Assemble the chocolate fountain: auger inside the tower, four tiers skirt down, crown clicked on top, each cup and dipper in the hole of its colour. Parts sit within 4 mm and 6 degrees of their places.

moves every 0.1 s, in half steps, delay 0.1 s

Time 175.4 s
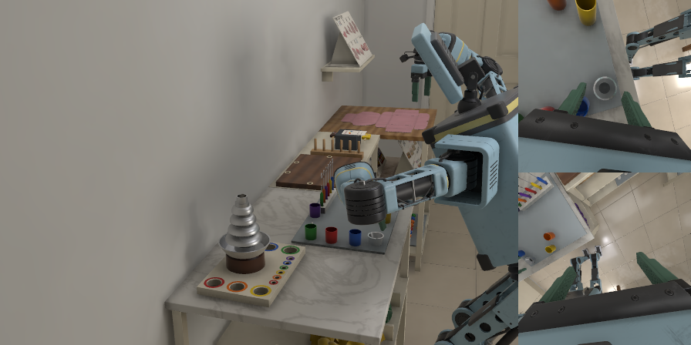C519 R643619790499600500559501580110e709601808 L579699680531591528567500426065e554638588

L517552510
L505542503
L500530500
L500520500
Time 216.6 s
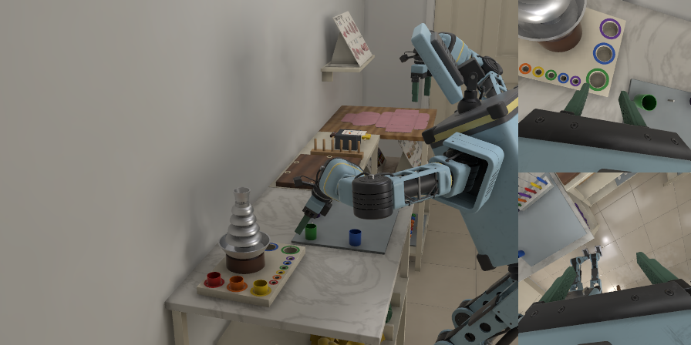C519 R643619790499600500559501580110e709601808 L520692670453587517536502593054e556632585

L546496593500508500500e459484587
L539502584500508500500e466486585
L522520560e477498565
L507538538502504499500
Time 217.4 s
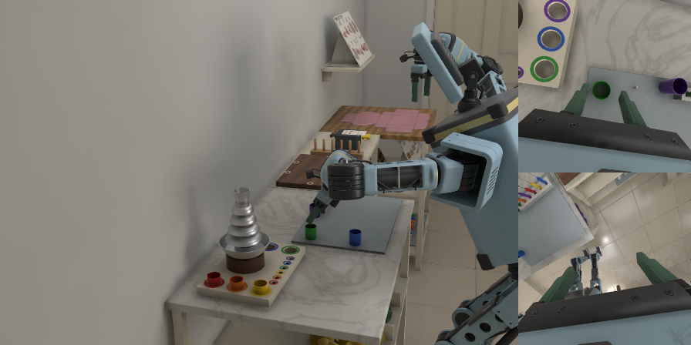C519 R643619790499600500559501580110e709601808 L530696695454586520543502590054e546631609

L489516499
L479532500
L485538498
L496536501
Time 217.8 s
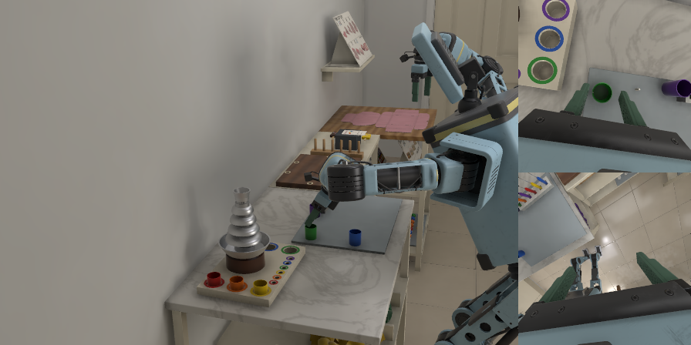C519 R644619790499600500559501580110e710601808 L528700695454587520543502590054e546633609

L500528500
L500518500
L500510500
hold
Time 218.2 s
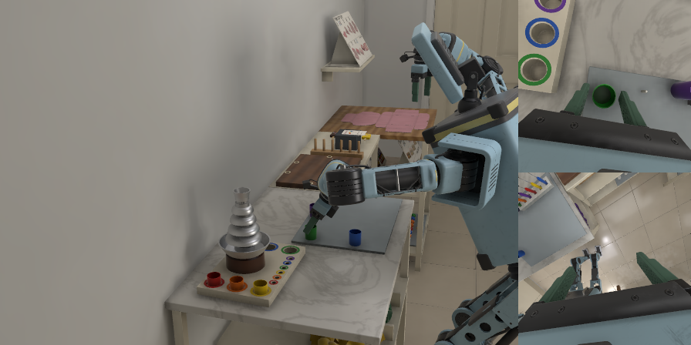C519 R643619790499600500559501580110e710601808 L527706695454586520543502590054e545636610

hold
hold
L500500500500500500482
hold
hold
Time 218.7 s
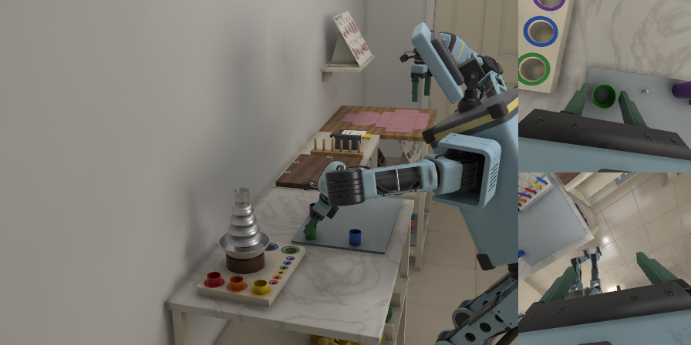C519 R643619790499600500559501580110e710601808 L527706695454586520543502590051e545636610

hold
L500500500499500498494
hold
hold
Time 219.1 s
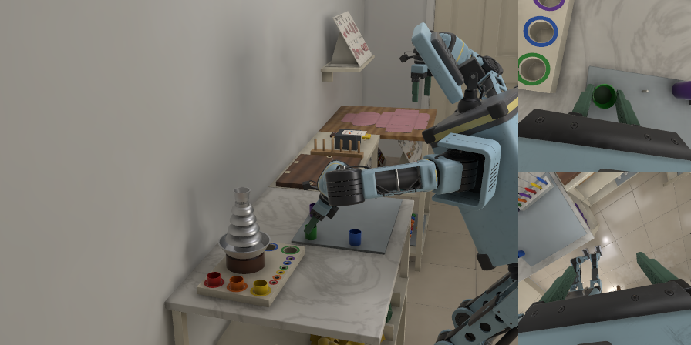C519 R643619790499600500559501580110e710601808 L527706695454587520543502590039e545636610

hold
L499474496
L495450491501498502500e504474486
L480452468500496500500e511476468
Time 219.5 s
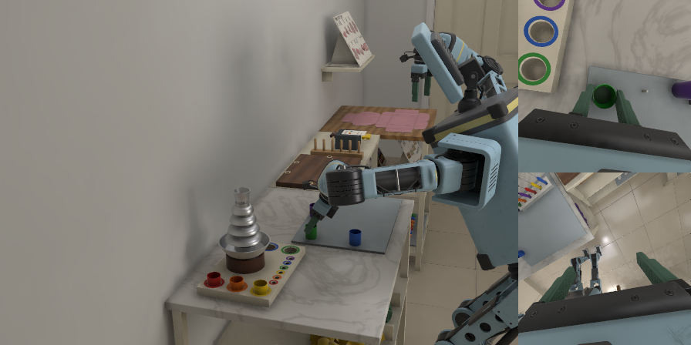C519 R643620790499600500559501580110e710601808 L527704695455587520543502590039e545635609

L465470444500494500500e520488440
L452484422500492500500e528496425
L448494413500492500500
L447496411498492501500
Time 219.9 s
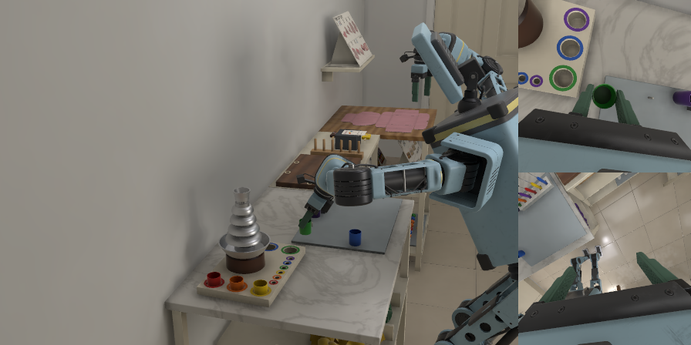C519 R643620790499600500559501580110e709601808 L521697684454587518539502592039e549632598

L452500420499492502500
L467518445
L481534470500498500500
L492526488
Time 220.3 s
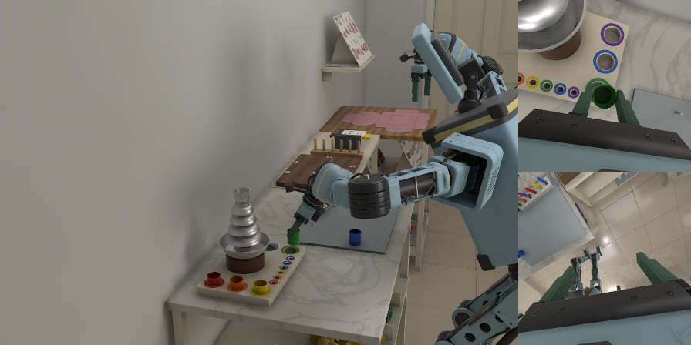C519 R644619790499600500559501580110e709601808 L511698667452586516535502594039e556634585

hold
hold
hold
L495502504
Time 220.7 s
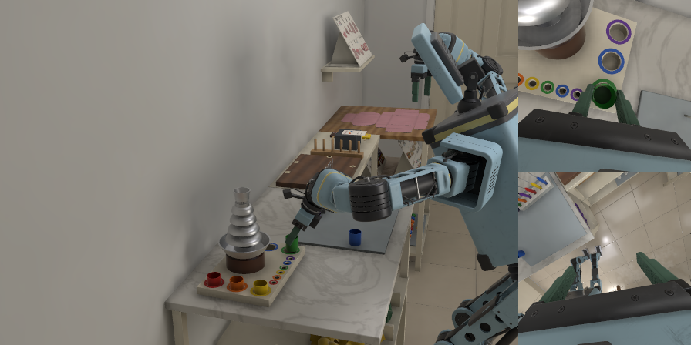C519 R644619790499600500559501580110e709601808 L510701665452587515534502594039e557635585

L492502507
L493508506
L499516502
L500522500
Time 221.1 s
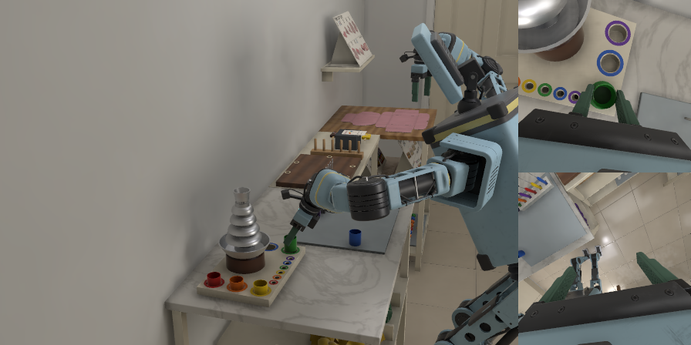C519 R643620790499600500559501580110e709601808 L509702666452587515534502594039e556635586

L500522500
L500518500e496498507
L500514500
hold
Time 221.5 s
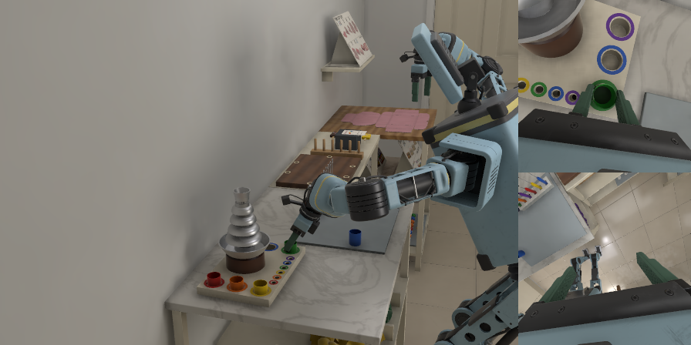C519 R643619790499600500559501580110e709601808 L509707666452587515534502594039e555636587

L499502498499500498500
hold
L500500500
L500500500500500500515
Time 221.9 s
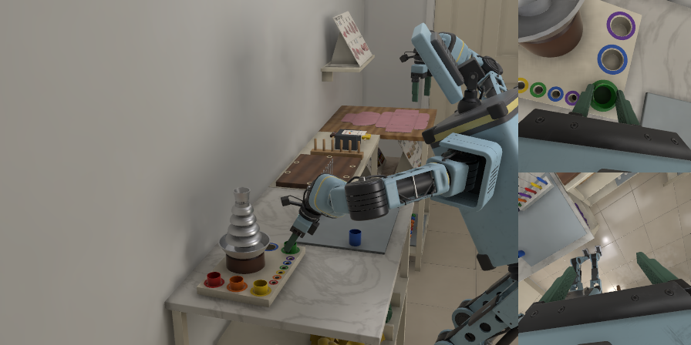C519 R643620790499600500559501580110e709601808 L508707666453587515534502594039e555635587

hold
hold
hold
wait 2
L507474502
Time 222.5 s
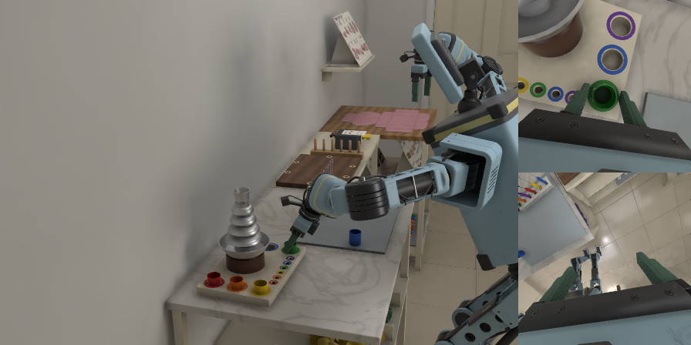C519 R643619790499600500559501580110e709601808 L508707666453587515534502594054e555636587

L512450507500504500500
L517450524500512500500
L522468548500522500500
L526480567500530500500
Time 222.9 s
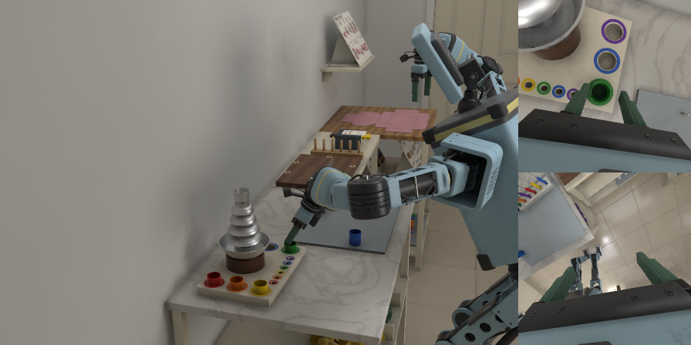C519 R644619790499600500559501580110e709601808 L511699668454587517538502592054e556634586

L529488579500536500500e477488542
L532492582500536500500e476488547
L530490583500536500500e477490548
L532492582502538499500e479490548
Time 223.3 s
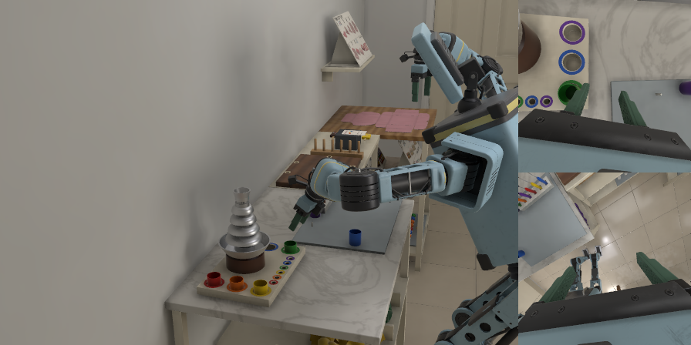C519 R643619790499600500559501580110e710601808 L517696685459587528560502580054e551632595

L532490582502538499500e480490554
L532488580500538500500e481488558
L532488582500538500500
L534494580499536498500
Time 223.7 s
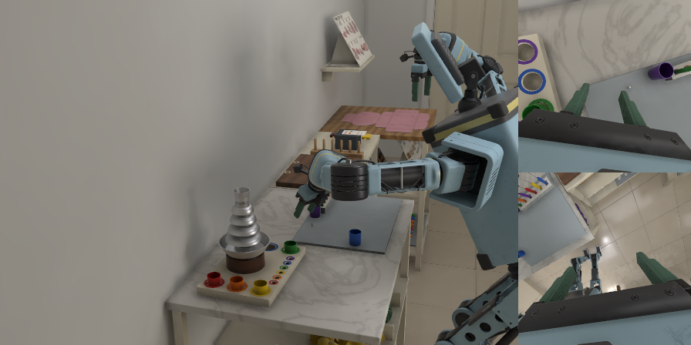C519 R643619790499600500559501580110e710601808 L524694703469587538580502560054e547629606

L532490580502536499500
L534490582502538499500
L534490580502538499500e492494565
L531492576502534499500e494496566
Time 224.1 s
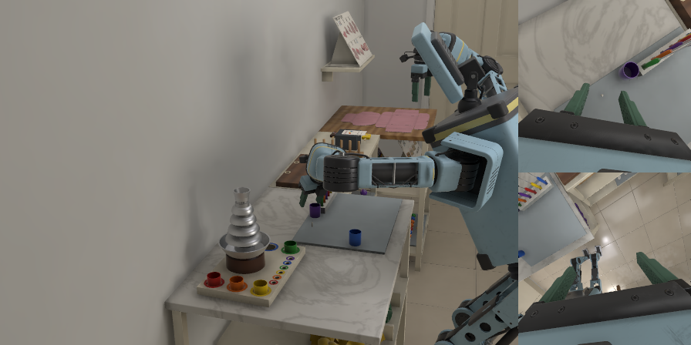C519 R643619790499600500559501580110e710601808 L531692720481587545593502536054e544629620

L528498569500530500500e496504559
L520518555500522500500e498514551
L509534539502514499500e499520540
L504528520e500512521
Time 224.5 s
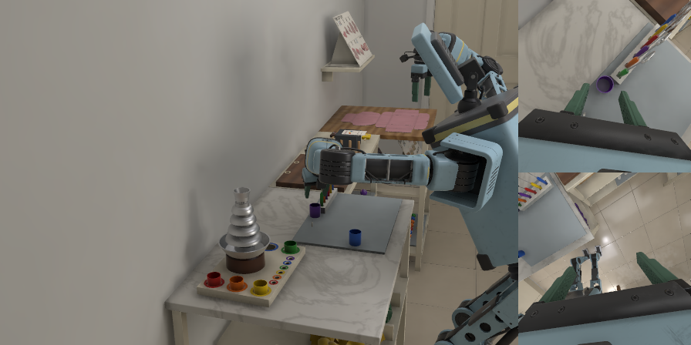C519 R644620790499600500559501580110e709601808 L537693735492587548599502514054e543629633

Le500502508
hold
hold
L496524509
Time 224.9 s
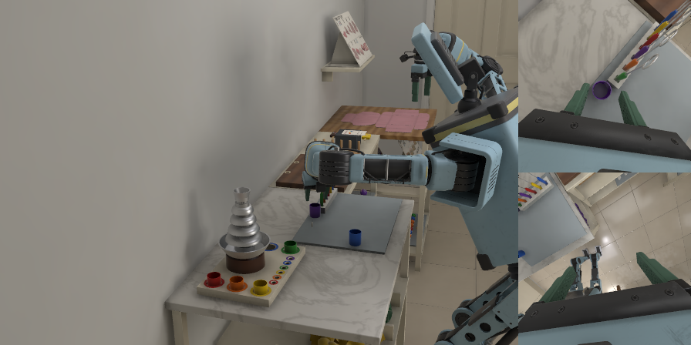C519 R643619790499600500559501580110e709601808 L538696738493587549599501512054e543631636

L492544517
L493550512
L497540505
L500522500
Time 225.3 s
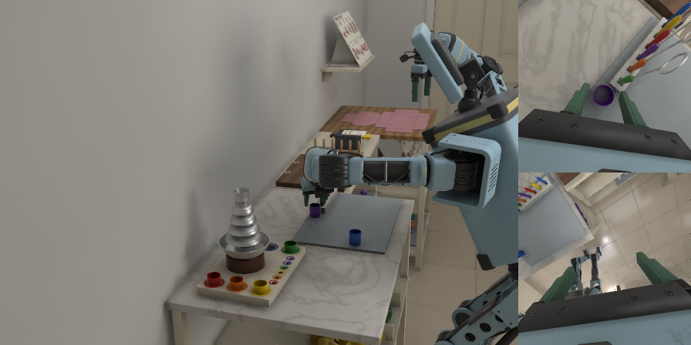C519 R643620790499600500559501580110e710601808 L536704740494587549599501512054e543635639

L500508500
hold
L500500500
L500500500498500501482
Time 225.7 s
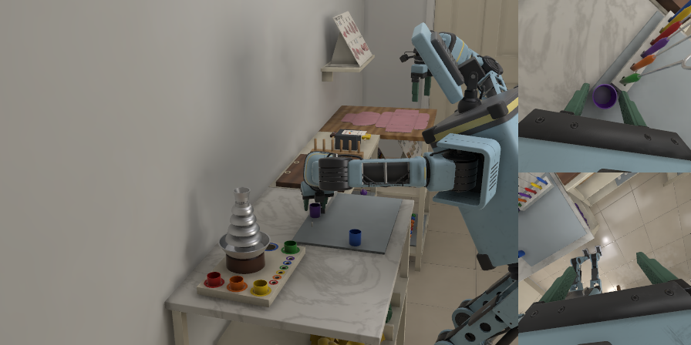C519 R643619790499600500559501580110e709601808 L537707740493587549599501512054e543637639

hold
hold
L500500500500500500494
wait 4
L498472499
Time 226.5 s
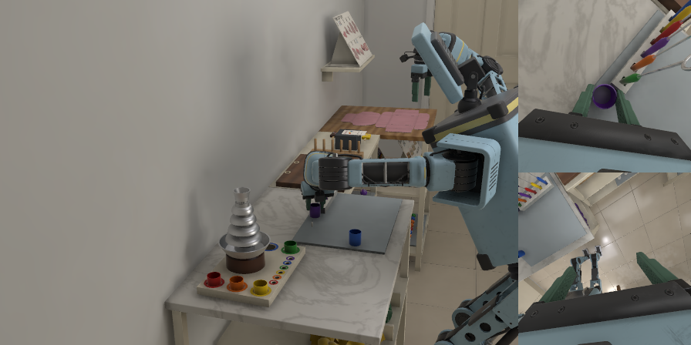C519 R643619790499600500559501580110e709601808 L537707740493587548599501511039e543637640

L494450495500498500500
L485454484500490500500e499470482
L473472472500480500500
L458486462500470500500
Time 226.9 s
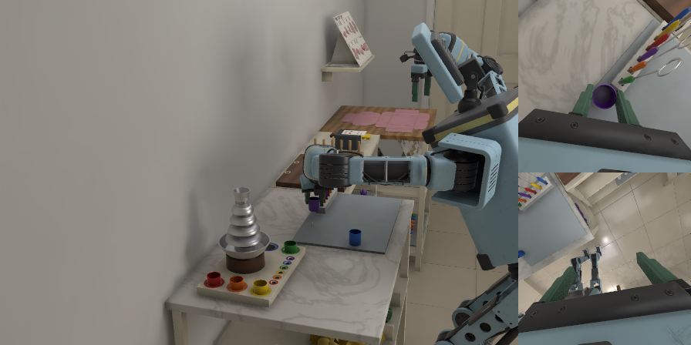C519 R644620790499600500559501580110e709601808 L535699739492587548599501515039e543633637

L449494454500466500500
L446498451500464500500
L446498449500464500500
L446498449500464500500e502492470
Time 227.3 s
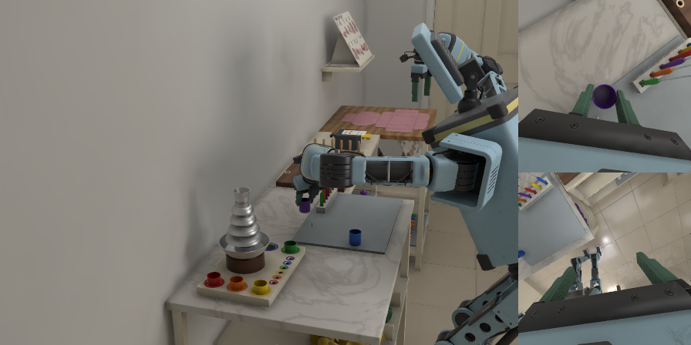C519 R643619790499600500559501580110e709601808 L525697729480587545592501538039e543631630

L446496449500464500500
L448496451500464500500
L448500451500464500500
L448498449498464501500
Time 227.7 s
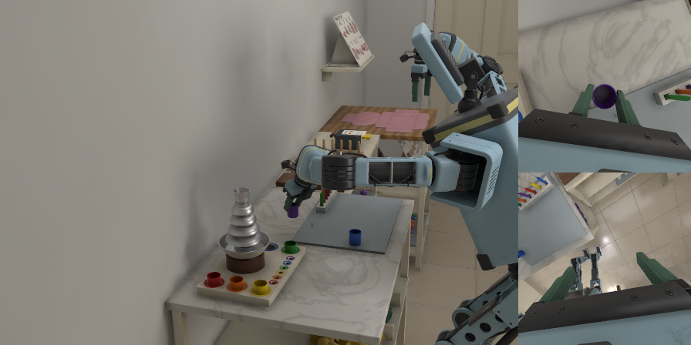C519 R643619790499600500559501580110e709601808 L513696718469587538579501562039e543630623

L447498447498464501500e503496480
L447496447501464502500e503492482
L448498449500464500500
L448498449500464500500
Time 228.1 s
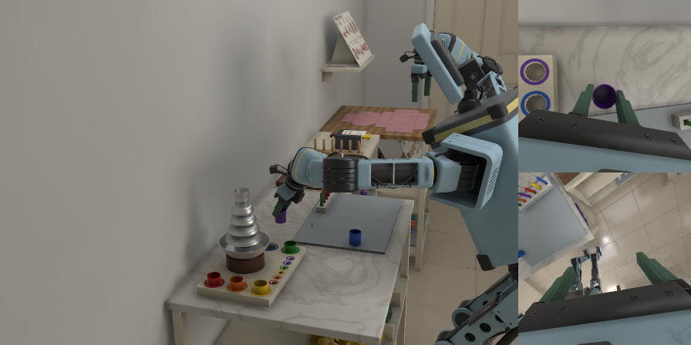C519 R643620790499600500559501580110e709601808 L502696707459587529559501581039e544630618

L449500448500464500500
L449496448500464500500
L449496448500464500500
L449498448500464500500e500496500
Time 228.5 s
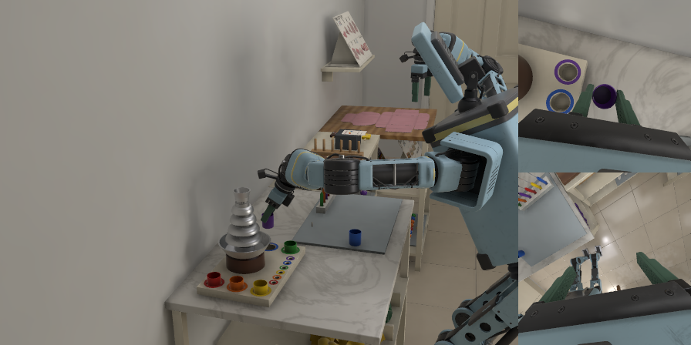C519 R643620790499600500559501580110e710601808 L492695697454587518538501592039e544630616

L449498448498464501500e499496504
L452498451498466501500e499500504
L460504457500470500500e499504504
L473520470501480502500e498510507
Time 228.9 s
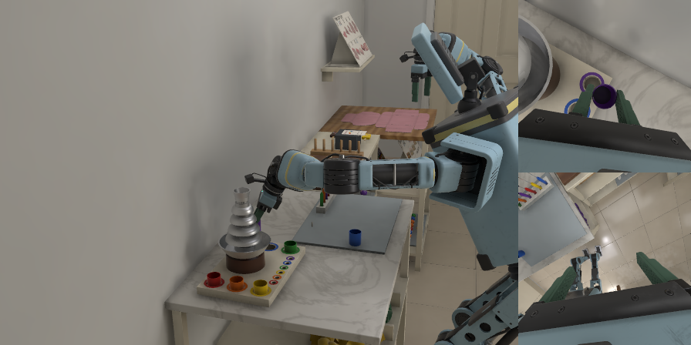C519 R643620790499600500559501580110e709601808 L479695684450587503509501600039e544630616

L485534486501490502500e498514507
L494528493500496500500e498510507
hold
hold
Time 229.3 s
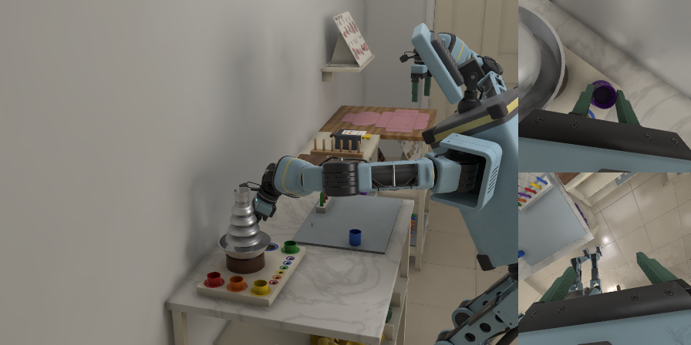C519 R643620790499600500559501580110e709601808 L475700680450587499499501600039e544632618

hold
L499506498
L496512495499500498500
L496516495
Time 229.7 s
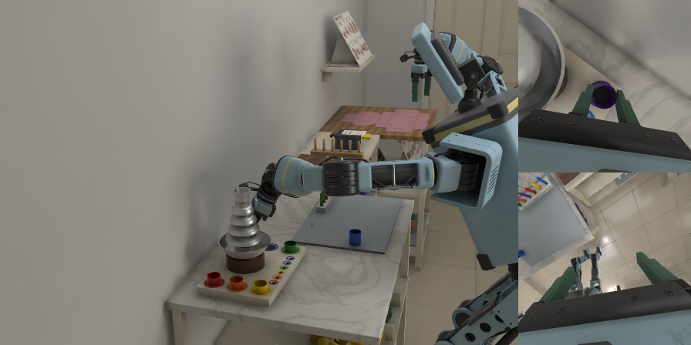C519 R643620790499600500559501580110e710601808 L475700680450587499499501600039e544632618

L499518498
L502522499
L500524500
L500520500
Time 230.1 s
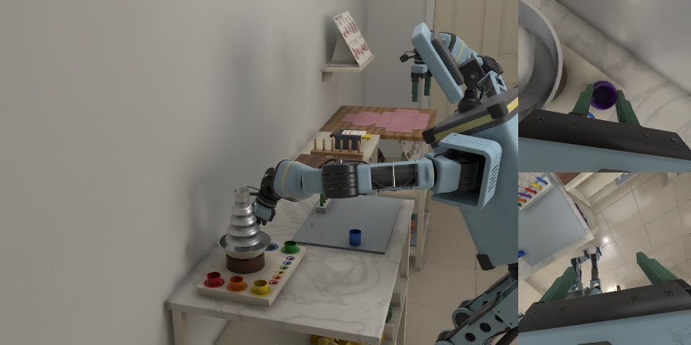C519 R644620790499600500559501580110e710601808 L475704679451587499499501600039e544634618

L500514500
hold
L499502498
hold
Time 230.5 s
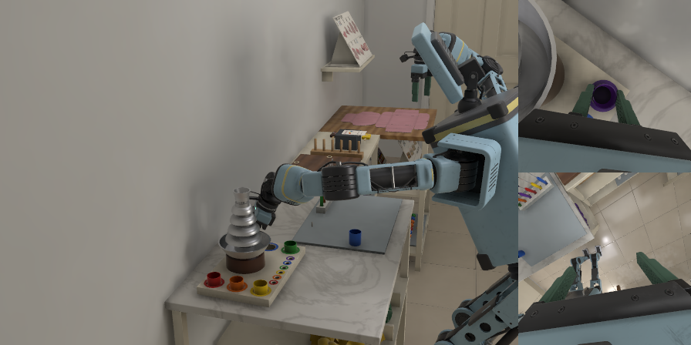C519 R644619790499600500559501580110e710601808 L475707679450587499499501600039e543636619

hold
L500502500500500500515
hold
hold
hold
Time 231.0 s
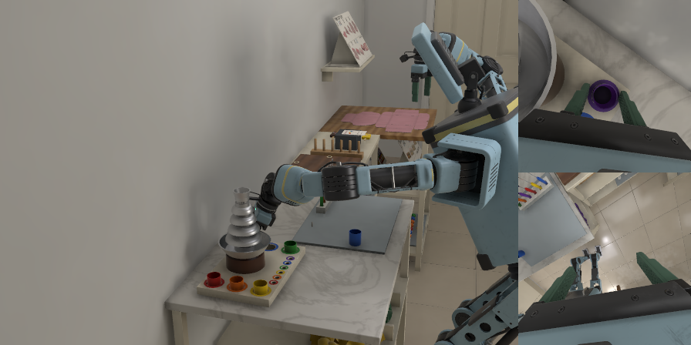C519 R643620790499600500559501580110e709601808 L475707679450587499499501600054e543636618

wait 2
L506474500
L517450501
L542450500499496498500
L569466501500494494500e505474476
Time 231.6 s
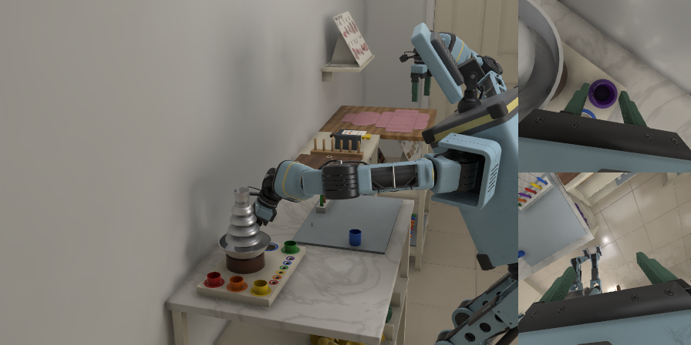C519 R643619790499600500559501580110e709601808 L477702679450587499499501600054e544634616

L590480501500492492500
L602488501500492492500
L607492502501492489500
L605492503501490489500
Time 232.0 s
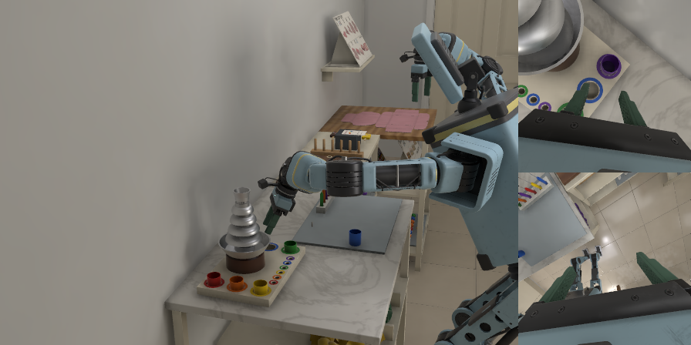C519 R643620790499600500559501580110e709601808 L495697679454589497494500600054e545630610

L605494503499490490500e504486491
L607494502499490490500
L609492502501490489500
L609494502501490489500
